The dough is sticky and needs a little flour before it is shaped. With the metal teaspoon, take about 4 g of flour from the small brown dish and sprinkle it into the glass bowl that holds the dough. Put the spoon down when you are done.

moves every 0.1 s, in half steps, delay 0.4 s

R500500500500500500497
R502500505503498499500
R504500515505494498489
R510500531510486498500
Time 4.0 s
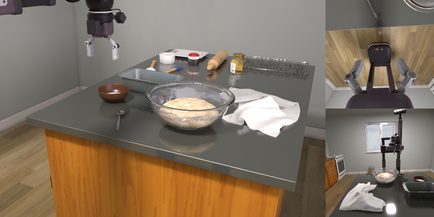C522 R458556478500600500590500457070e447507456

R515498549517480497487
R516496560522476495500
R513494561522474495487
R511492561522474495500
R511490561525474494489
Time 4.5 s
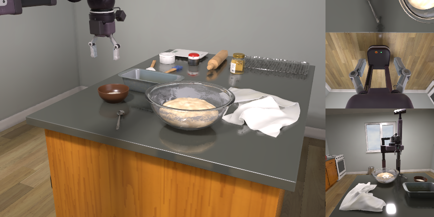C522 R459556483501600506593501464058e447507458

R509490557522476495500
R506490549520478496496
R503492537515482496500
R501494522510490498500
R500496513504496500500
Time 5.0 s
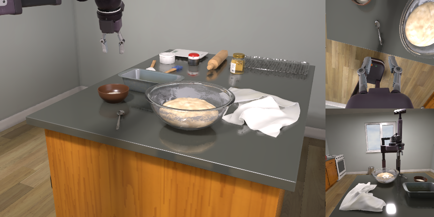C522 R463554502502596530600501490035e451507465

hold
hold
hold
hold
R500506500e499506497
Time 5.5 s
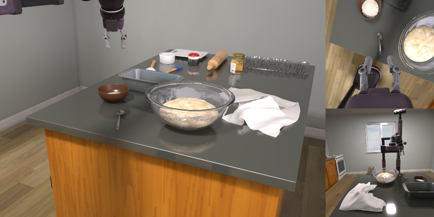C522 R463553508500593537600500500033e452507467

R500516500e499516497
R500526500e499526497
R500536500e499536497
R500544500e500542500
R500552500e499544502
R500554500e500544504
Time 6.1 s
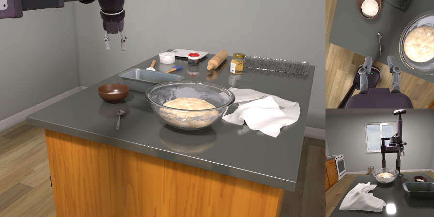C522 R463555508500593537600500500033e452509467

R500554500e499542502
R500554500e500542500
R500554500e500542500
R500552500e500544500
R500554500e500542500
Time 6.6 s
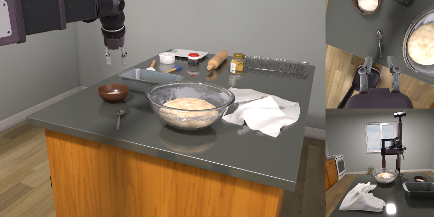C522 R463567508500593536600500500033e452520468

R500554500e500544500
R500554500e500542500
R500552500e501544498
R500554500e500542500
R500554500e500544500
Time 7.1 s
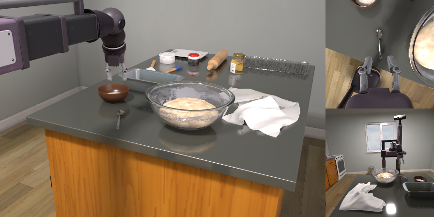C522 R463580508500593536600500500033e452533468

R500554500e500544500
R500554500e500542500
R500554500e500542500
R500554500e500544500
R500548500e499542497
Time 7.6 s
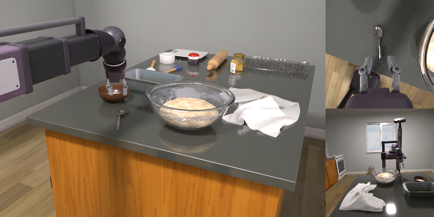C522 R463592508500593536600500500033e452545468

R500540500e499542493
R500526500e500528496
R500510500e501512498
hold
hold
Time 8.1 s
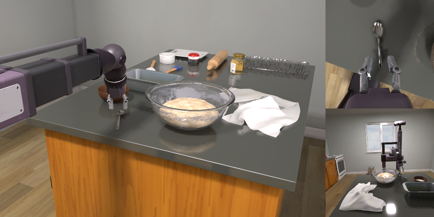C522 R463604508500593537600500500033e452558468

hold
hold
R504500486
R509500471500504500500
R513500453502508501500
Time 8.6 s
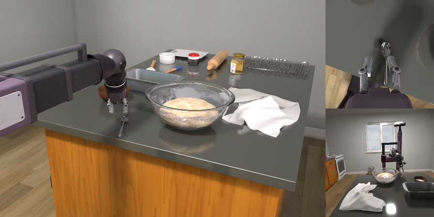C522 R463607508500593537600500500033e452561467

R516500443501508498500
R511500452500506500500
R507498470500506500500
R504500486
hold
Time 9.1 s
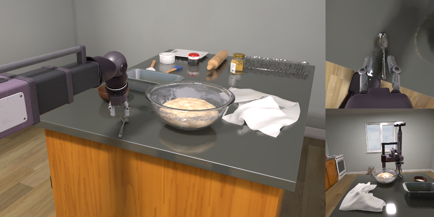C522 R466607500501593538600500496033e453561461

hold
hold
R499504502
R500518500e500518500
R500534500e500534500
R500542500e500542500
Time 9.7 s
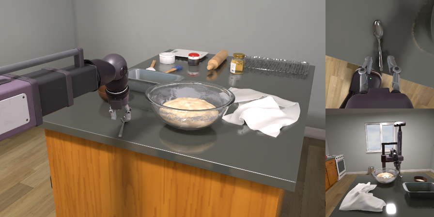C522 R467607494503593538600500493033e453562454

R500540500e500540500
R500526500e502526501
hold
hold
R503498495500494500493
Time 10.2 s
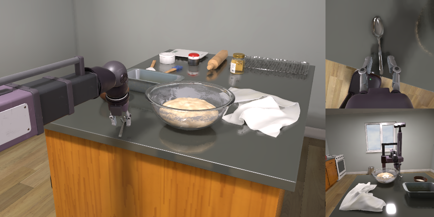C522 R467613494503593538600500493033e453568454

R504500491500490500467
R501500494500492500500
hold
R500500500
hold
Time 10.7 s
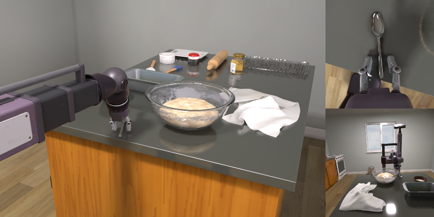C522 R467616494502593538600500495032e454571454

hold
R500498500
R500486500e500486500
R500472500e502472501
R500456500e501462498
R500446500e500458496
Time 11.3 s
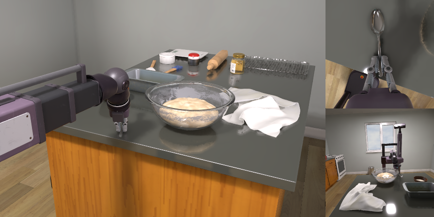C522 R467616493501593538600500498006e454571453

R500444500e500456496
R502444501e501456498
R502446501e501458498
R500446500e500458500
R500446500e500458500
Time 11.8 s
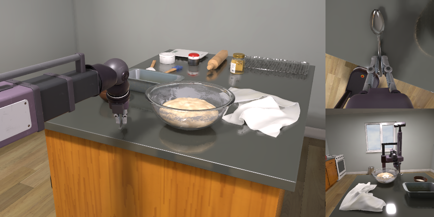C522 R467608493501592538600500498006e454563453

R500446500e501456498
R500450500e500456500
R500460500e500458504
R500476500e500474504
hold
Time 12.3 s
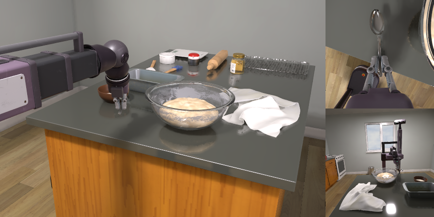C522 R467596493501592539600500498006e454551453

hold
hold
hold
R495502511496502500500
R486504524492504498500
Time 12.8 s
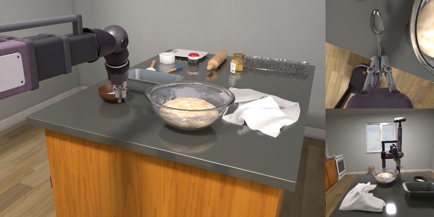C522 R467588493501593538600500498006e454542453

R476508546484506497500
R468510564478508496500
R464510572475510497500
R464510572472510498500
R467506571472510498500
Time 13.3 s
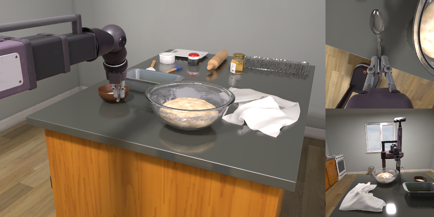C522 R465588497502594533600499496006e453542457

R469504571474510499500
R469502571474508499500
R469500571473508501500
R468496573472508502500
R470494572472508502500
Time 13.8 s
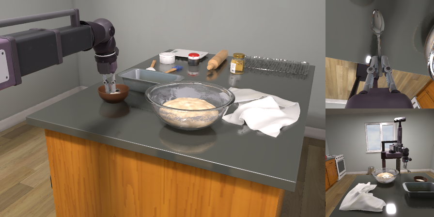C522 R456591516507599508599494488006e444542486

R474492570471508502500
R477490562471508502500
R484488548472508502500
R492486532476508504500
R497488516483504503500
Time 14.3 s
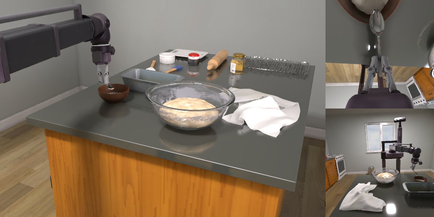C522 R447590536506598481598490482006e438542518

R498492508490502502500
R499496502495502502500
hold
hold
hold
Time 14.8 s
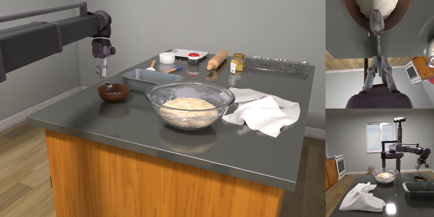C522 R444587546502592460597488478006e437542541

R500504500
R502518501e499518502
R502534501e500534500
R500546500e498542499
R500546500e498544499
R500540500e497540501
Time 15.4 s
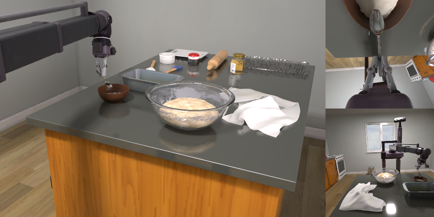C522 R444587546502591459597488478006e438543542

R500524500e497524501
hold
hold
hold
hold
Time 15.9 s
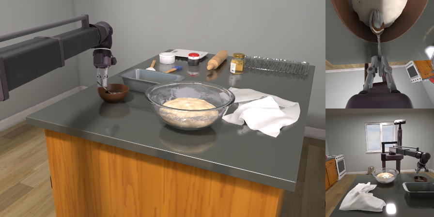C522 R444598546502591459597488478006e438554542

hold
hold
R500500504
R500500509501500498500
R502502514504500497500
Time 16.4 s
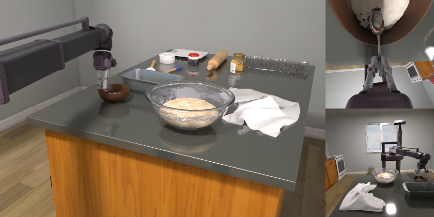C522 R444599546502591459597488478006e438554542

R503504517505500498500
R504504520508500497500
R504506520511500496500
R503508517514500498500
R502508514517498497500
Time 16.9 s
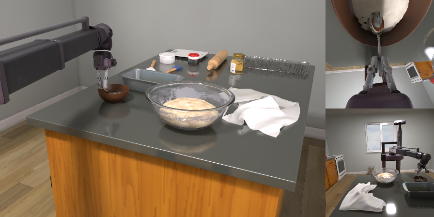C522 R444599548503592460597488478006e438554543

R502508510518500495500
R500506504517500492500
R501506503516500494500
R502504501518500495500
R500504500518500495500
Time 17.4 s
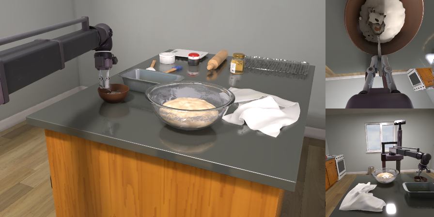C522 R445601553505595470597488477006e437554543

R499502497519500493500
R499502497520500494500
R499500497520500494500
R500498496523500493500
R499496493527500490500
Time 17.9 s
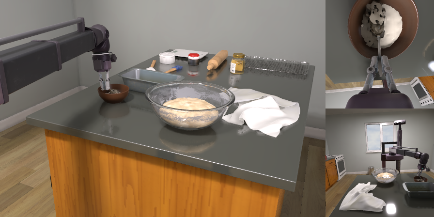C522 R446603553510599486596486475006e435554536

R497492492528500491500
R496490494530500492500
R500488496528500491500
R500486496524500491500
R499490497518500495500
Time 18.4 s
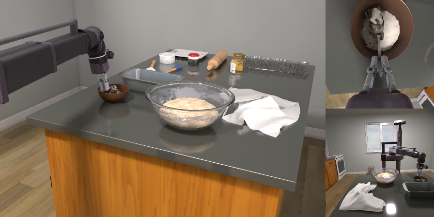C522 R445602552517598507595486472006e431554525

R500492500511500496500
hold
hold
hold
hold
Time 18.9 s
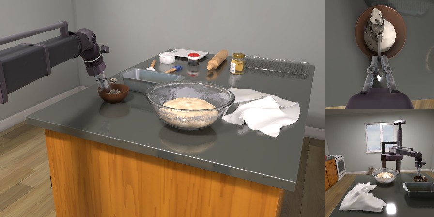C522 R445599551524592530594486468006e428554512

hold
R500494500
R500482500e501482498
R500466500e499468497
R500452500e498458495
